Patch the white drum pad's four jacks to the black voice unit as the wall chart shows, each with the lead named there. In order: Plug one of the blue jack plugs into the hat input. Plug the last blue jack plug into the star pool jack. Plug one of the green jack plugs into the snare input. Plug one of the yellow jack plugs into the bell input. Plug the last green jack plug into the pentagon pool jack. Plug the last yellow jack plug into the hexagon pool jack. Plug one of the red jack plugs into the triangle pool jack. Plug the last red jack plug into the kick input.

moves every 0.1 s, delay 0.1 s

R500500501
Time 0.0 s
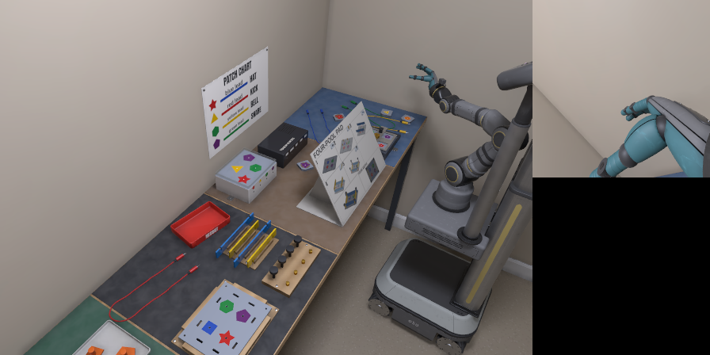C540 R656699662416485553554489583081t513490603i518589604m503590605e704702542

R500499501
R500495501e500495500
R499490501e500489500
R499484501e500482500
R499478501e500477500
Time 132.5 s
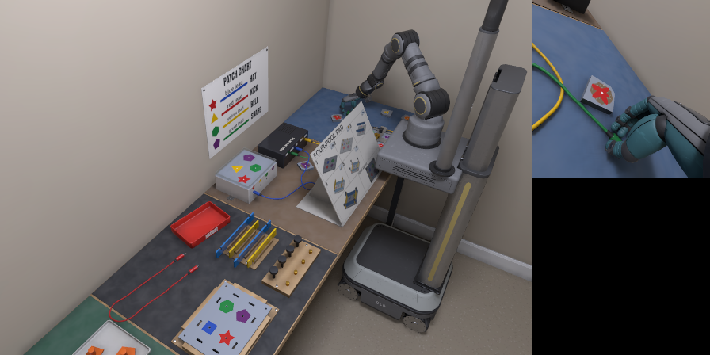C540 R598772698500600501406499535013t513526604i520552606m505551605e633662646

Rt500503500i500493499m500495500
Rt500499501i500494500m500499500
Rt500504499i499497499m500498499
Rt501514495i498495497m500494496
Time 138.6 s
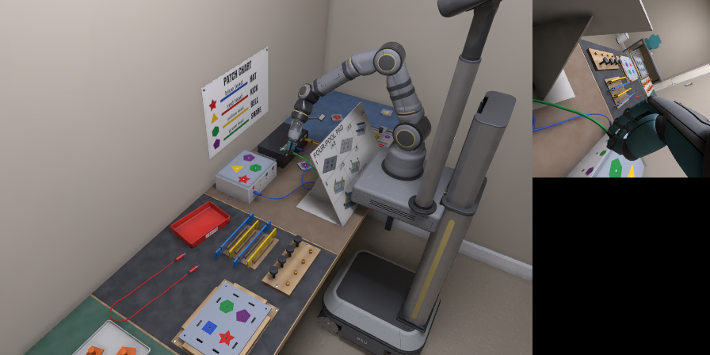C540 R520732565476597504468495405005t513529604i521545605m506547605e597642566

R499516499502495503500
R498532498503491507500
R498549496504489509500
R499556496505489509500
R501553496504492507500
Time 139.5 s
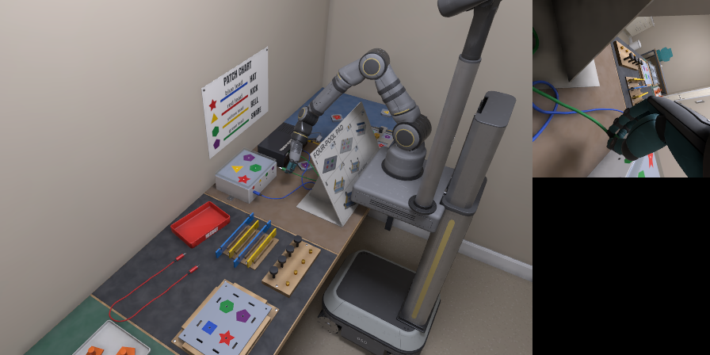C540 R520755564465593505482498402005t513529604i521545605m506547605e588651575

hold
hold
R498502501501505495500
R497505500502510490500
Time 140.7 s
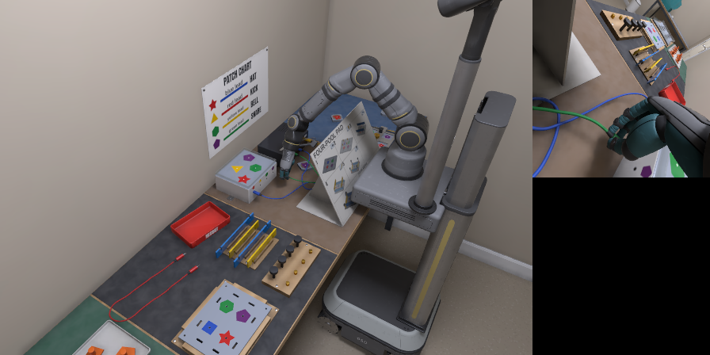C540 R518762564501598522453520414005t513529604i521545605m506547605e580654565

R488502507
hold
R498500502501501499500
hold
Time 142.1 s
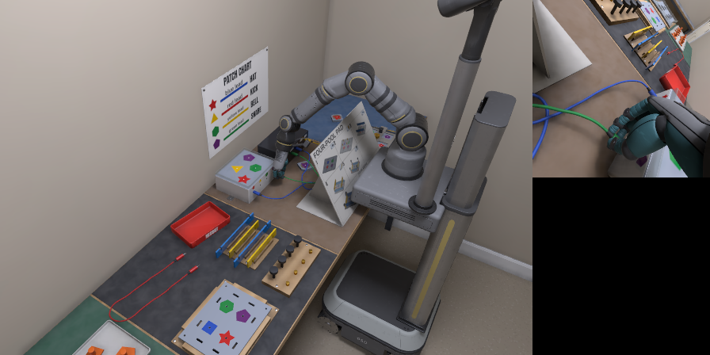C540 R513763567508596525448526419005t513529604i521545605m506547605e575657562

R497499503
hold
hold
hold
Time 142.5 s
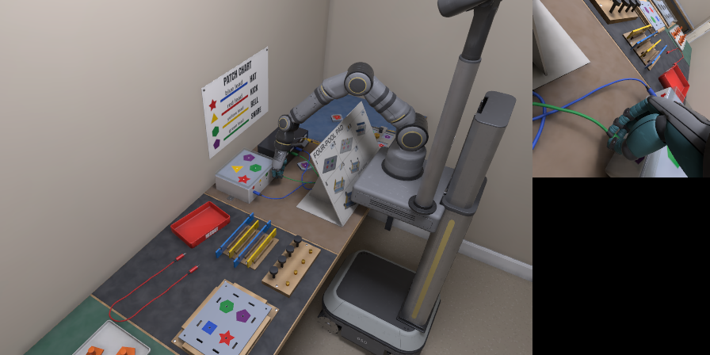C540 R512763567508596525448526419005t513529604i521545605m506547605e574658562

R498500503
R496499504
R494499506
R493498507
R492498509
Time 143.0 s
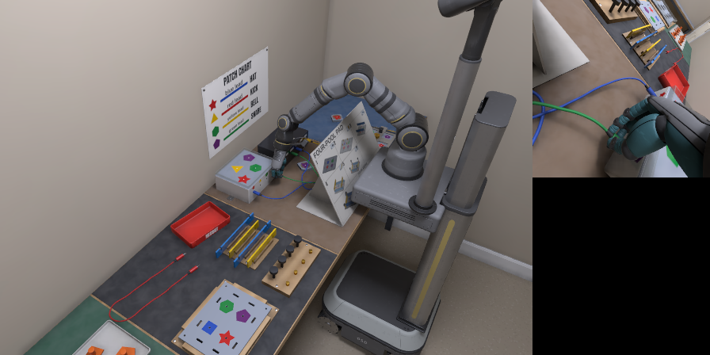C540 R511763568509596525448526419005t513529604i521545605m506547605e574658562

R492498509i496488495m499488494
R492499509
R492499509
R492499509
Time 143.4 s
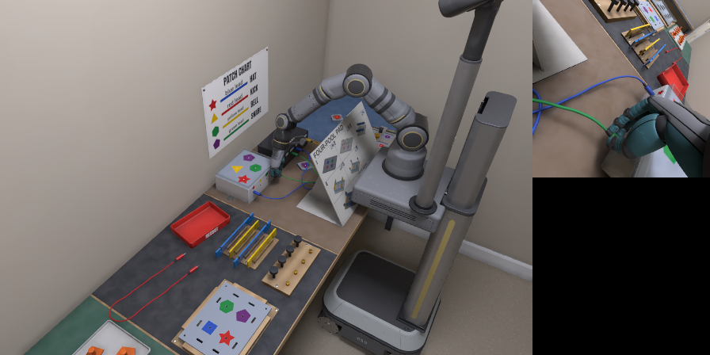C540 R510763569509597525448526418005t514530604i521546606m507548606e573660563

hold
hold
hold
R499500502t500520492i496486494m496486493
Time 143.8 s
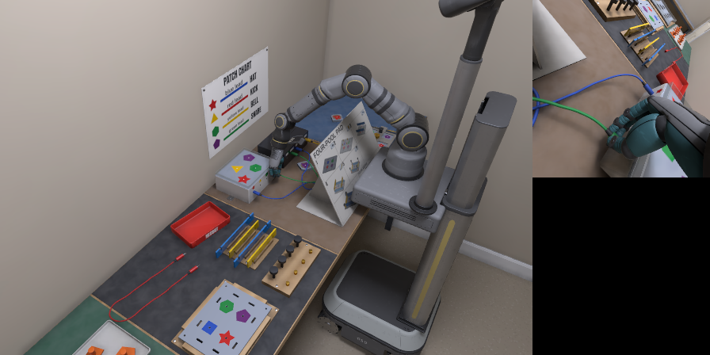C540 R509763569509597524448526418005t515530604i521546606m508548606e573660563

R503500499
R503500498
R503500499t502522491i495488495m502487494
hold
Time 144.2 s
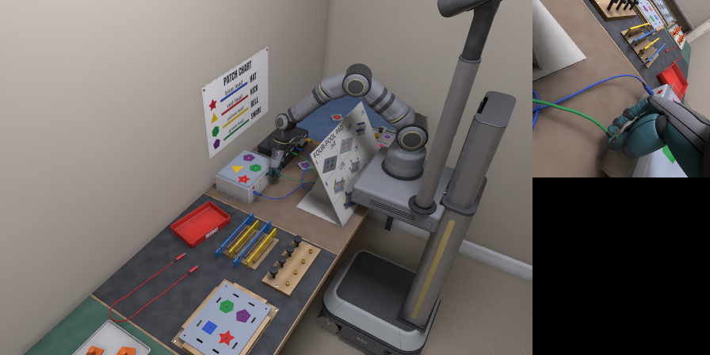C540 R510763569508596525448526419004t513529604i522544605m501547605e573659563

hold
hold
R500500502t502520492i498489495m501488494
R499500502t501512496i500496497m501494496
Rt501502500i501504500m501501499
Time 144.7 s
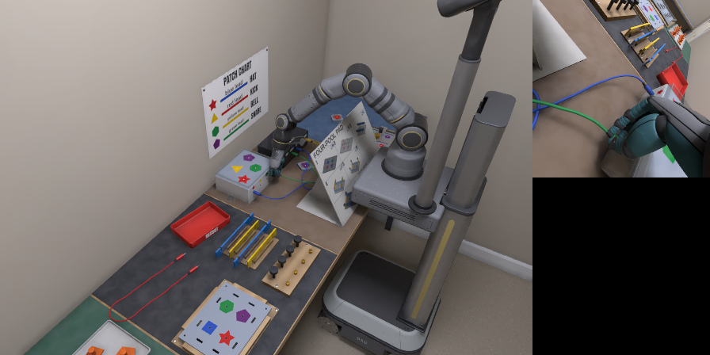C540 R510763569508596525448526419004t512529604i520545606m503547606e573659563

Rt500498500i500506500m501504499
Rt500498500i500506500m501504499
R500499501
Ri500502500m501501500
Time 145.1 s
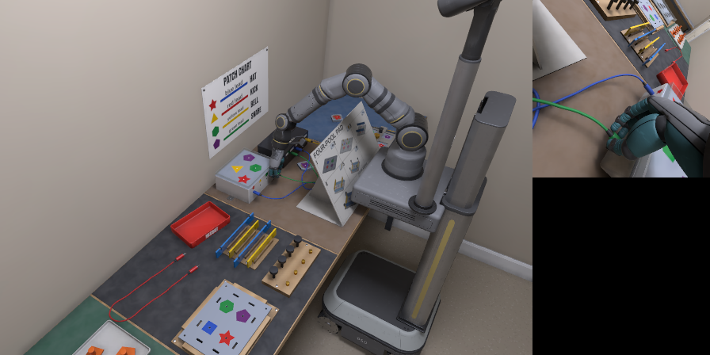C540 R510763569508596525448526419011t513527604i520550605m504551605e573659563

hold
Ri500499500
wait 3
R504481500499501500500t500496500i500505500m500504500
R508463501499503501500e518477491
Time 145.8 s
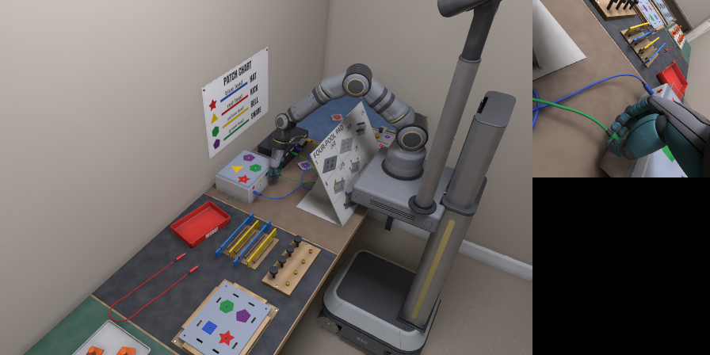C540 R509763569508596525448526419012t513527604i520551605m505552605e573659563

R517447510498509501500t500496500
R526443520497515502500
R534448534495523502500
R539455544494529502500
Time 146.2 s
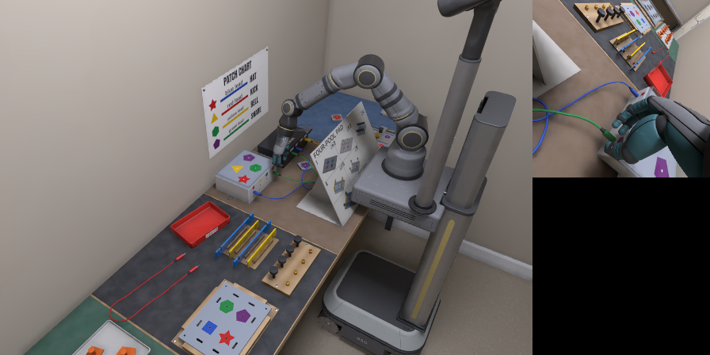C540 R515747572509597522439523424021t513523604i520556605m505556605e581651560

R542463551493534501500
R544469555493536501500
R544473557493537500500
R545475558494538499500
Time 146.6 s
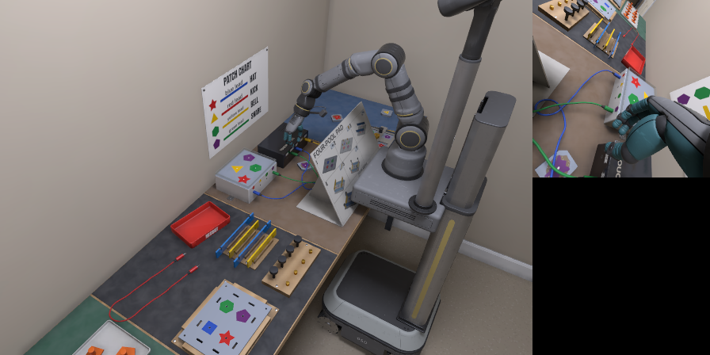C540 R526736586513598512418517445021t513523604i520556605m505556605e595642562

R545475558494538497500
R545476558495538496500
R545477557496538494500
R546480557498538494500
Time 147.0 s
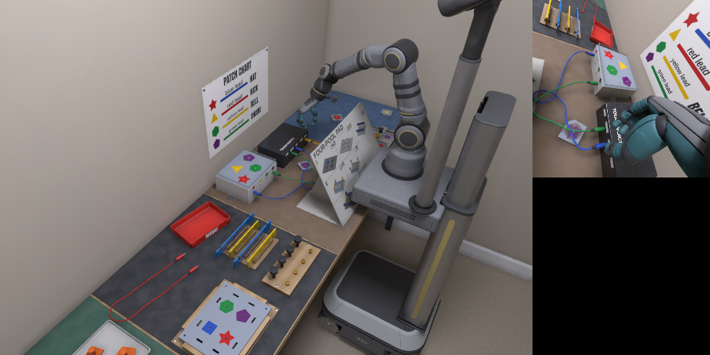C540 R542727606517598498402517488021t513523604i520556605m505556605e604638562

R548483557500538493500
R550487556502538493500
R552493555504537493500
R554498553506537493500
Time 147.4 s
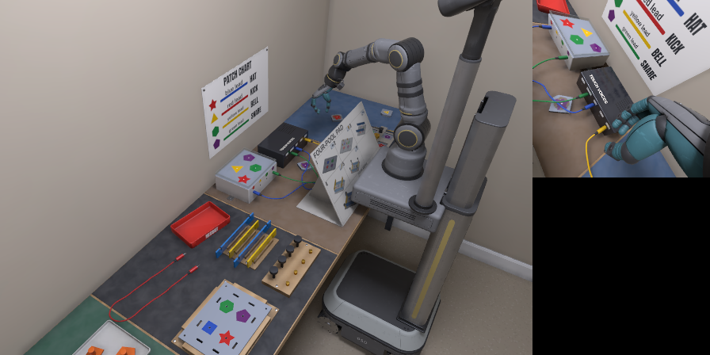C540 R558722624522597489407524528021t513523604i520556605m505556605e608637563

R556504551509536493500
R557508549511535493500
R557512547513534494500e494503503
R558515545515533494500
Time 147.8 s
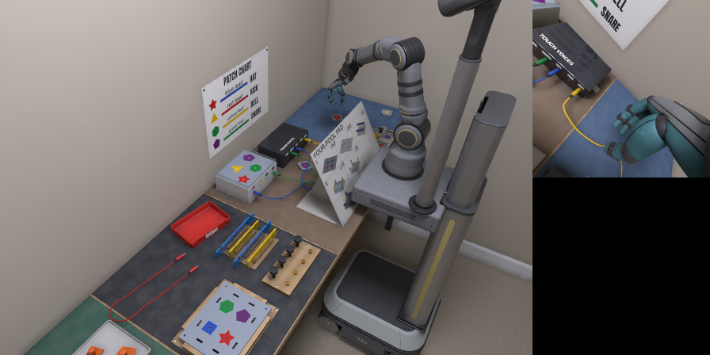C540 R576723640524596488428526564021t513523604i520556605m505556605e609637564

R559517544516533495500
R560518541516532496500
R563519537515532498500
R565520531515531499500
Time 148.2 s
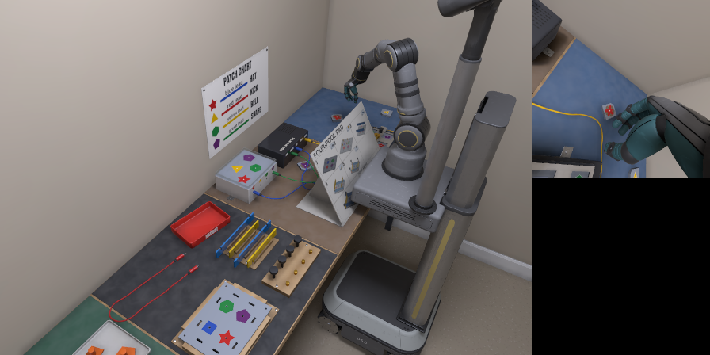C540 R595728654525597495457516589021t513522604i520556605m505556605e606639566

R568522522514530501500
R570524514514529503500
R572525505513527505500
R573526498511525507500
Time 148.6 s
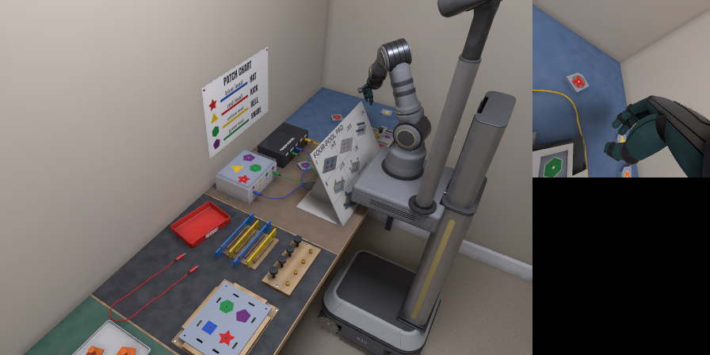C540 R616735661522598502489501599021t513522604i520556605m505556605e603642572

R572526491510522508500
R570524487509520509500
R568523485508519509500
R568522484508519510500
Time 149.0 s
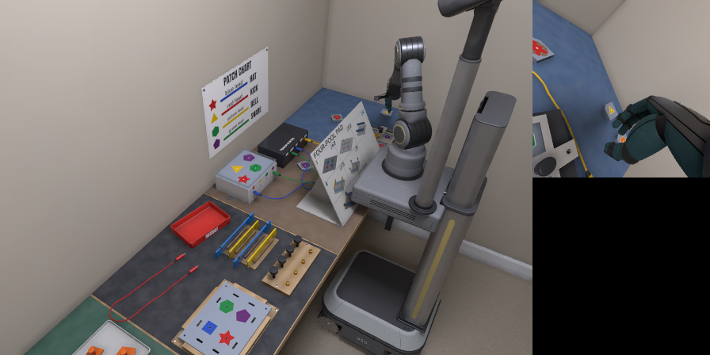C540 R638744659514599507514491599021t513522604i520556605m505556605e616642578

R563521485507518510500
R555519486506516509500
R538513490504511507500
hold
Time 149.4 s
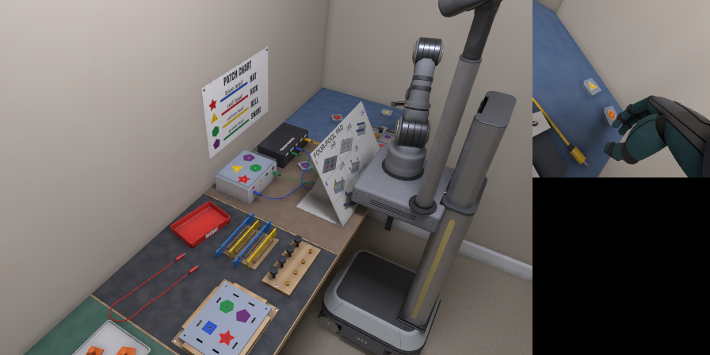C540 R656750655507599512532486594021t513522604i520556605m505556605e632643581

hold
R502501500500501500500
hold
hold
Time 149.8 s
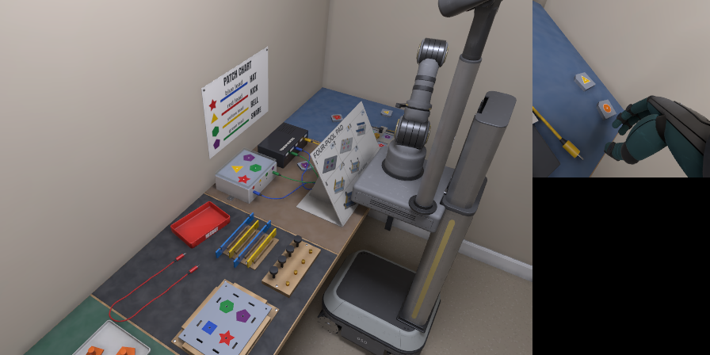C540 R661752654504599514537486592021t513522604i520556605m505556605e636644581

hold
R491513503496500501500t500501500i500499500
R484527506492500502500
R477540509489500503500
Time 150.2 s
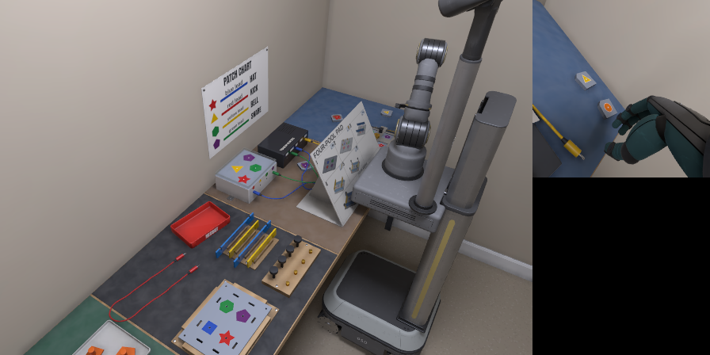C540 R660754654504599512538488592021t513523604i520556605m505556605e635645582

R477545509489501503500
R482541507492501502500
R489534504
R496523503
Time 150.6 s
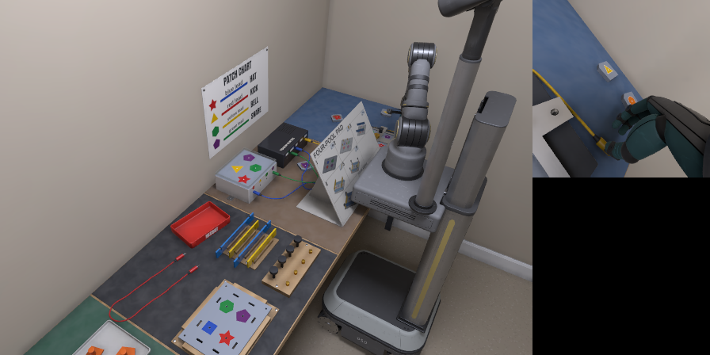C540 R654767656501600501538499592020t513523604i520556605m505556605e632652593

R499514504t500502500i500497500m500498500
R500507502t500504500i500495500m500495500
R499503500t500504500i500495500
R499501499t500499500i500495500m500495500
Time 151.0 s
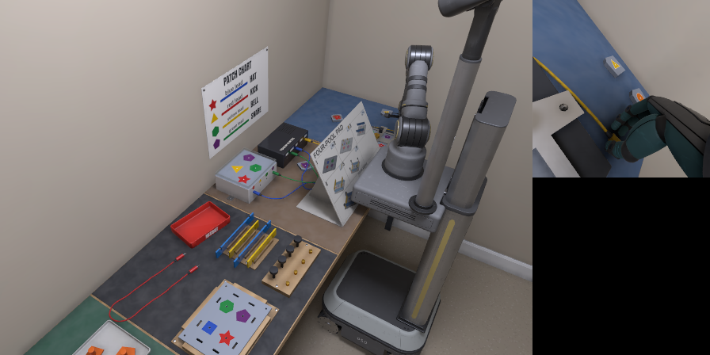C540 R653772657501600500539500592015t513525604i520552605m505553605e632656597

Ri500495500m500495500
Ri500494500m500495500
Ri499494500m500495500
Rt500499500i499493499m500495500
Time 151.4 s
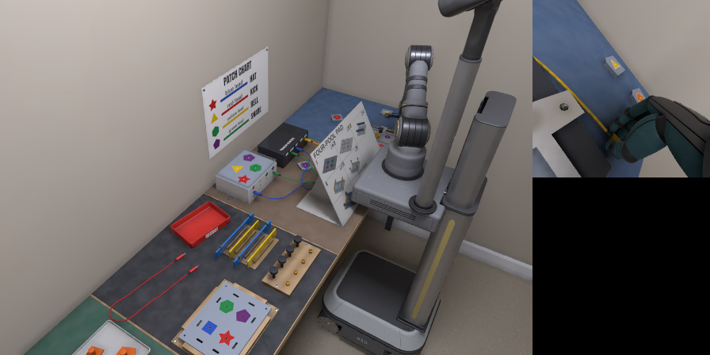C540 R653772657501600500539500592011t513524604i521548606m505548605e632656597

Rm500495500
Rt500507498i499496498m500498498
Rt501517495i498494497m499496496
Rt502525492i497491496m499493495
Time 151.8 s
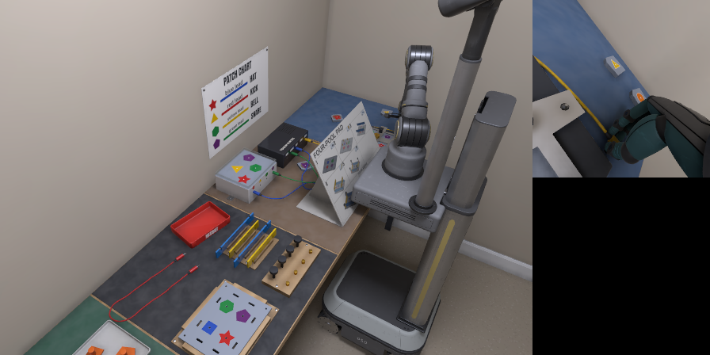C540 R653772657501600500539500592008t513523604i520543605m505544605e632656597

Rt502523492m499492496
Ri498489495m500491495
Rm500490495
Ri497489495
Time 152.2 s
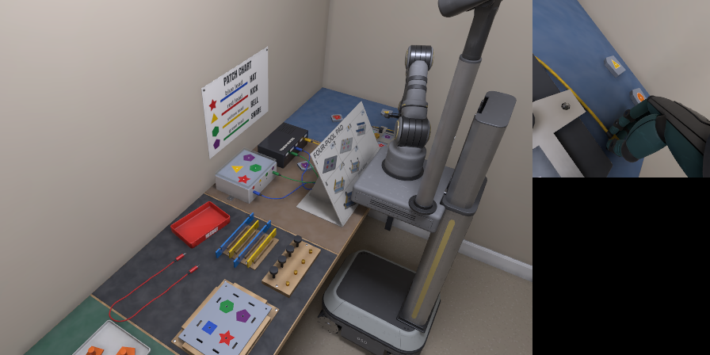C540 R653772657501600500539500592005t512527604i521543605m506545605e632656597

Ri496491496
Rt503523491i495489496m497489495
hold
R500496501
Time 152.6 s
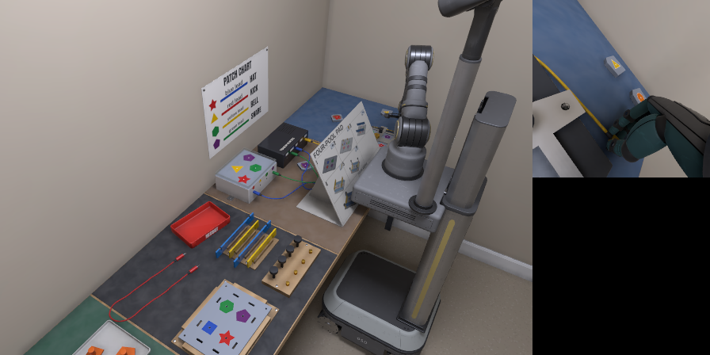C540 R653772657501600500539500592005t512527604i519543606m504545605e632656597

R500484503t503523491i498486494
R498468507500499500500
R491451511500497499500
R480441514500493498500
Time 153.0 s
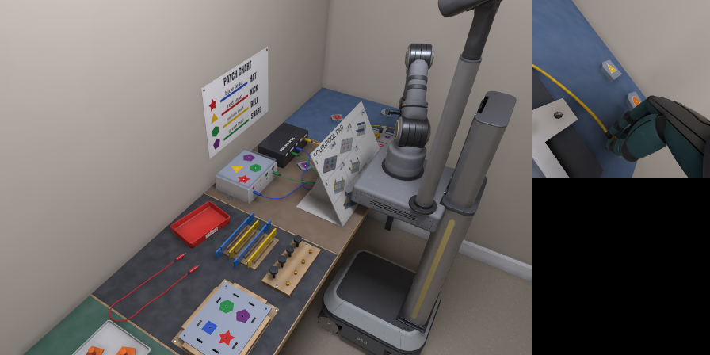C540 R653766658501600500538500592004t513526604i520543606m501543604e631654595

R468440516500489496500
R455444517499486494500
R445452517499482493500
R437458516499480492500
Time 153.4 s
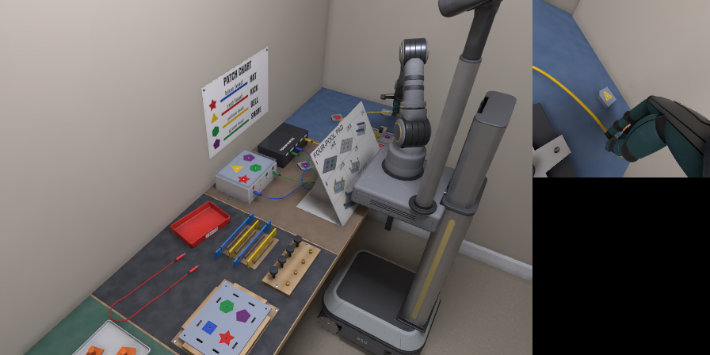C540 R643748663505600500527499596004t513526604i520543606m501543604e622646586

R434464515498479492500
R431467514498478491500
R430469514497477491500
R429470512496476491500
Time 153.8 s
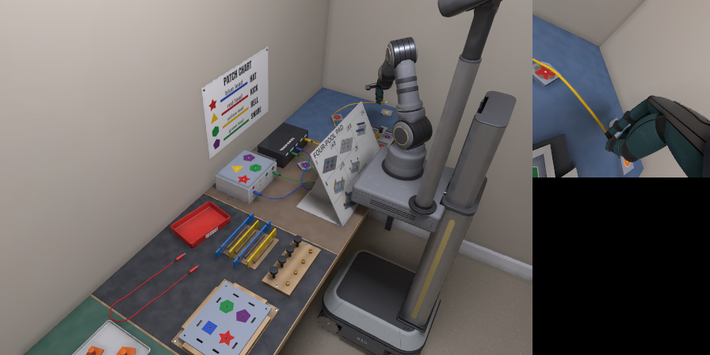C540 R623736668514599501504499600004t513526604i520543606m501543604e610643579

R429472506495474491500
R429474498494471492500
R431477487492468494500
R436480476491466496500
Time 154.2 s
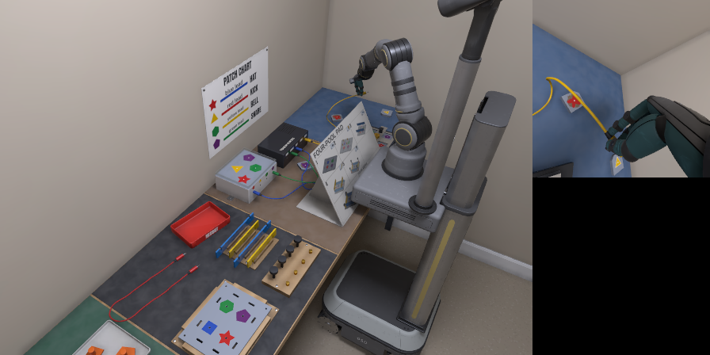C540 R600727669524597501475505597004t513526604i520543606m501543604e605643576

R442485465489464498500
R448490456489464499500
R453494448488463501500
R458497443488463502500
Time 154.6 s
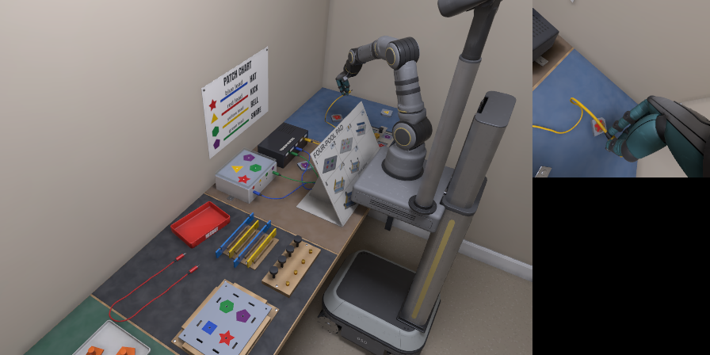C540 R582723658527596500441517579004t513526604i520543606m501543604e608640572

R461498441487463503500
R462499440487463503500
R462500440487463504500
R462500439488463504500
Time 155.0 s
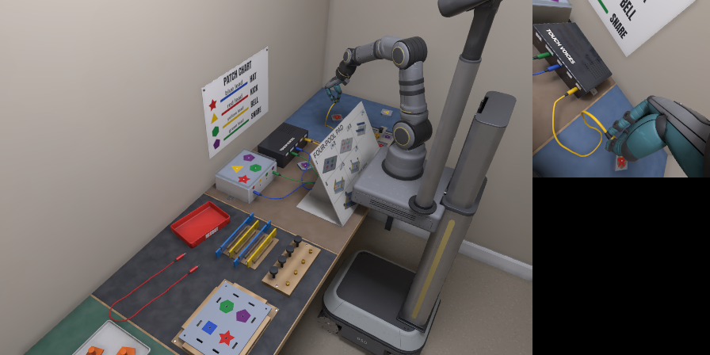C540 R569722639525597498414524546004t513526604i520543606m501543604e612638567

R462500439488463504500
R462500439488464505500
R462501439488464505500
R462501439488464505500
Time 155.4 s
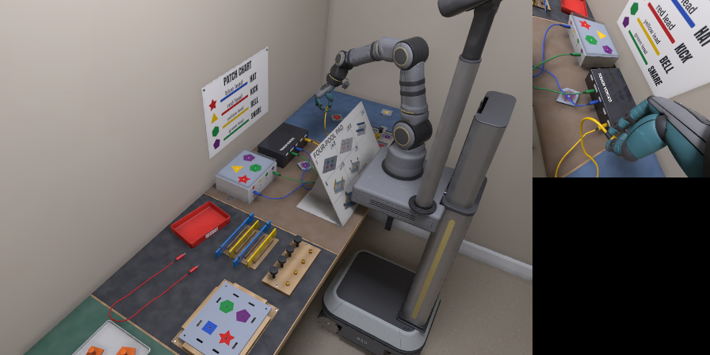C540 R557722620523597496403523505004t513526604i520543606m501543604e612637565

R462501440488463505500
R462502440489463506500
R463505440490463507500
R463510441492464509500
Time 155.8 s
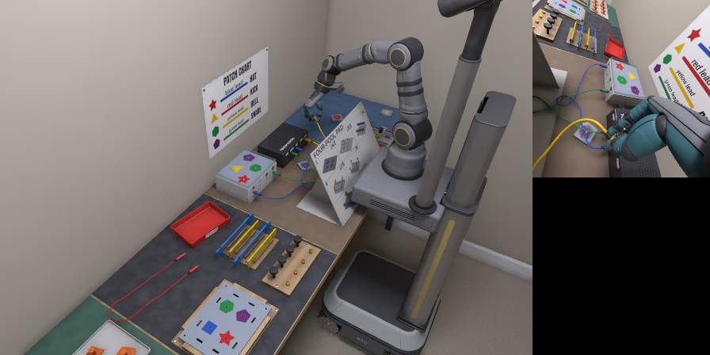C540 R545722601520598493408516464004t513526604i520542606m501543604e609638566

R464516442494464512500
R464522443495465515500
R465529446498466518500
R467536448501468520500
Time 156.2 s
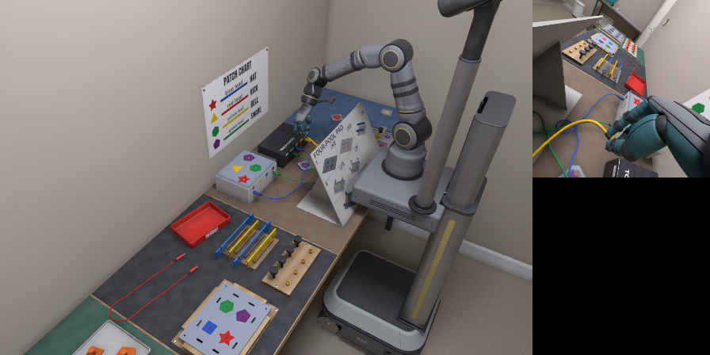C540 R533728582510599493429502430004t513526604i520542606m501543604e603641569

R469543451504470522500
R470548453506472524500
R472551455508473525500
R474550459509475524500
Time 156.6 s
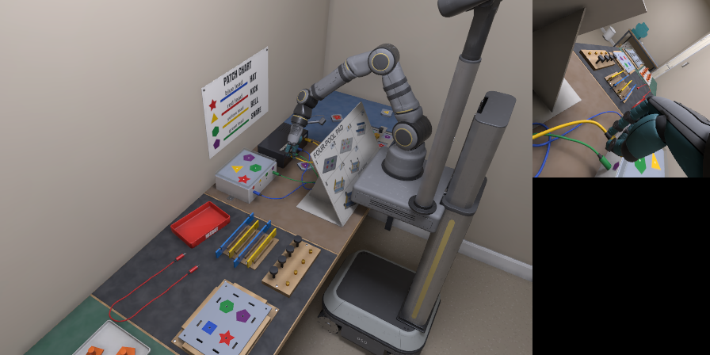C540 R522741566488599497457492410004t513526604i520542606m501543604e595646574

R477544465510479521500
R482535473508484517500
R489521484
R495510493503496506500
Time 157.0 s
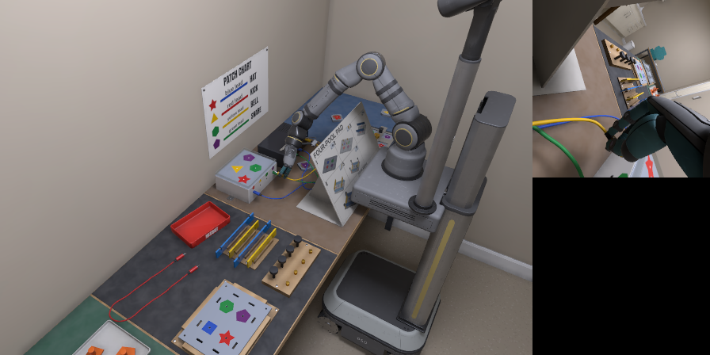C540 R514755555467594500481494402004t513526604i520542606m501543604e587655580

R499503498
hold
R500500500500500500500
hold
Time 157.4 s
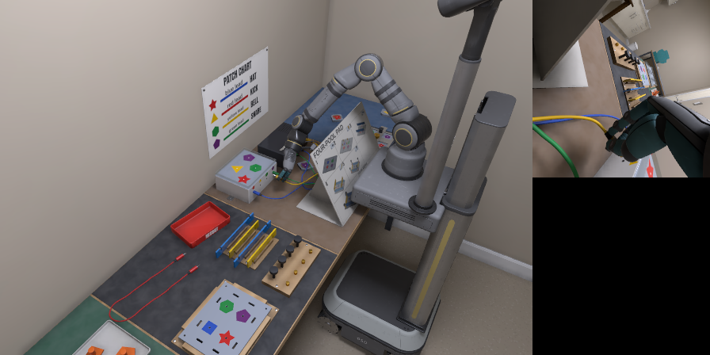C540 R513757554464593501483495402004t513526604i520542606m501543604e586656581

R500499501
hold
hold
R499501500501503494500
R497504500502506487500
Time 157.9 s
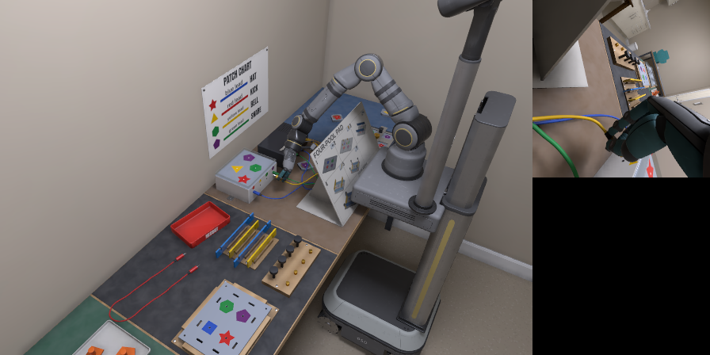C540 R513757554464593501483495402004t513526604i520542606m501543604e586656581

R496506499504509482500
R495507499505511479500
R495507499506512478500
R494508499506512478500
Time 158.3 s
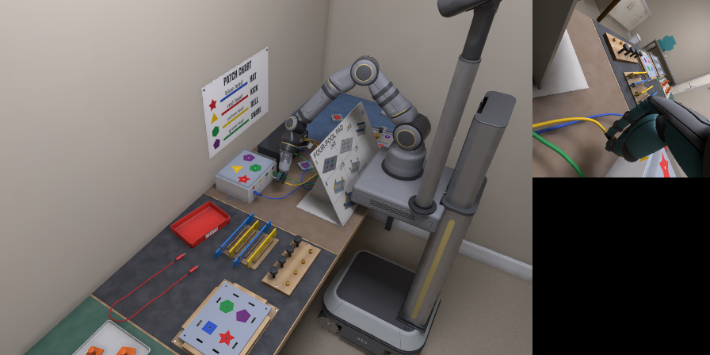C540 R513759554483598508473503404004t513526604i520542606m501543604e581656575

R493508500507512478500
R492508501508512478500
R488507504507510482500
R485505507506508486500
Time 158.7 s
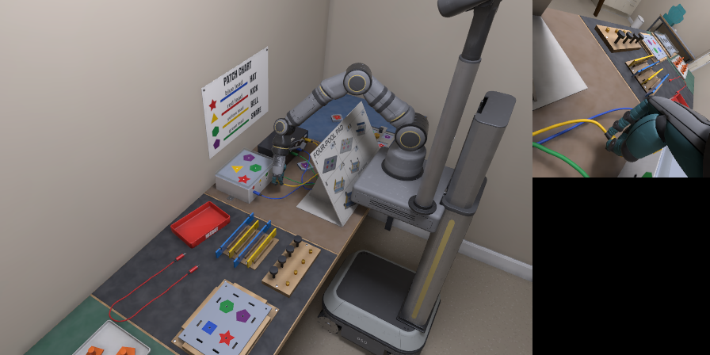C540 R511762554509598515464518408004t513526604i520542606m501543604e574660566

R487503507504505492500
hold
hold
hold
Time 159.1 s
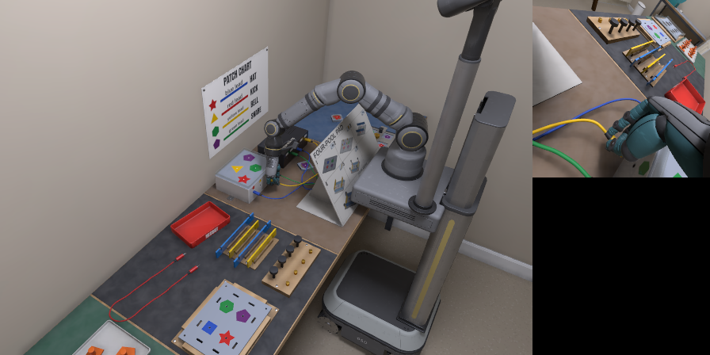C540 R508763556519596519461525412004t513526604i520542606m501543604e569665562

R500499501500500500500
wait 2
R499500502500501500500
R497500502499501499500
R496500503
R496500503
